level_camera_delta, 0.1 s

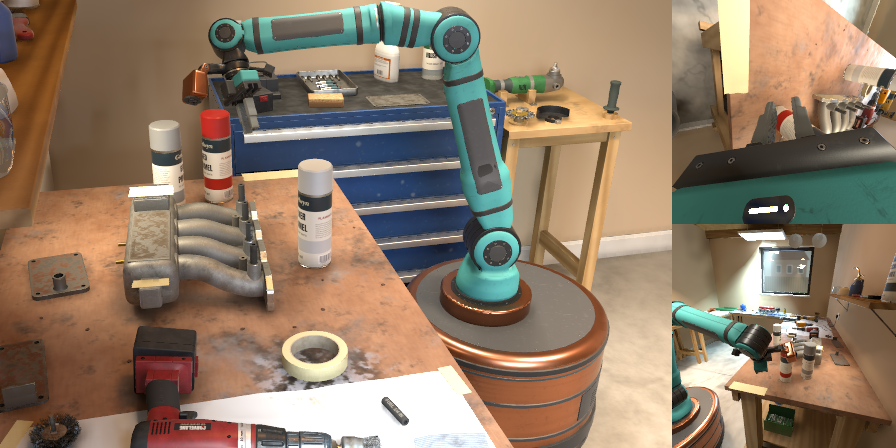R -192 597 1753, 28 80 -53, 54 -59 -60, 22. Base. Camera 1614, 1 44 90, 100 -2 0

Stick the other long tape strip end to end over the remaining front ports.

R517531533481516487500 B500500500
